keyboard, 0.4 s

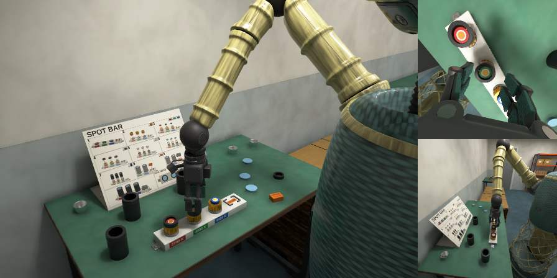R -45 590 831, 0 100 0, 15 0 99, 66. Base. Camera 1496, 0 41 91, 100 0 0

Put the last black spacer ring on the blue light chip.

> d57 r17 w54 e14
